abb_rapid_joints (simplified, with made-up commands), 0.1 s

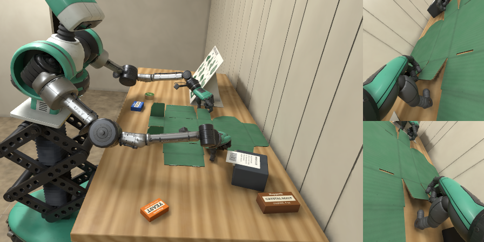R joints 63 23 -22 53 79 -67 -68, 706 -189 9, 22 23 -95, 44 85 31, 30, tips 16 16 107, 16 78 108, 6 43 74, -10 40 66, -22 39 60. L joints 57 30 -28 68 76 -55 -53, 702 192 10, 30 -16 -94, -56 77 -31, 30, tips 16 -16 107, 16 -78 108, 6 -44 74, -10 -40 66, -21 -39 60. Torso joints 168. Base. Camera 489 -1100 589, 6 90 -44, 100 -2 9
T_ROB_R: MoveAbsJ [63.2,23.3,-22.3,52.7,79.1,-67.2,-68.4], v10, fine, tool0;
T_ROB_R: g_MoveTo 29.7;
T_ROB_R: Set_thumb [16.2,15.9,106.9];
T_ROB_R: Set_index [15.9,77.9,107.6];
T_ROB_R: Set_middle [6.0,43.4,74.4];
T_ROB_R: Set_ring [-9.9,40.4,66.1];
T_ROB_R: Set_little [-21.6,39.2,59.6];
T_ROB_L: MoveAbsJ [56.6,30.4,-28.1,68.2,75.8,-54.9,-52.8], v10, fine, tool0;
T_ROB_L: g_MoveTo 29.8;
T_ROB_L: Set_thumb [16.1,-16.2,107.0];
T_ROB_L: Set_index [15.8,-78.0,107.9];
T_ROB_L: Set_middle [6.1,-43.8,74.2];
T_ROB_L: Set_ring [-9.7,-40.1,66.4];
T_ROB_L: Set_little [-21.2,-39.1,59.9];
Set_torso [167.9];
Set_base [0.0,0.0,0.0];

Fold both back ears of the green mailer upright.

T_ROB_R: MoveAbsJ [63.5,23.0,-23.3,52.9,78.0,-67.0,-67.3], v40, fine, tool0;
T_ROB_R: g_MoveTo 29.3;
T_ROB_R: Set_thumb [16.3,15.8,106.9];
T_ROB_R: Set_index [15.9,78.4,107.5];
T_ROB_R: Set_middle [6.0,43.7,73.9];
T_ROB_R: Set_little [-21.4,39.3,59.7];
T_ROB_L: MoveAbsJ [58.9,29.3,-29.3,65.3,77.0,-58.2,-56.7], v150, fine, tool0;
T_ROB_L: Set_thumb [16.7,-16.3,106.7];
T_ROB_L: Set_index [15.5,-78.0,107.9];
T_ROB_L: Set_little [-20.5,-39.1,59.7];
Set_base [-0.1,-0.1,0.0];
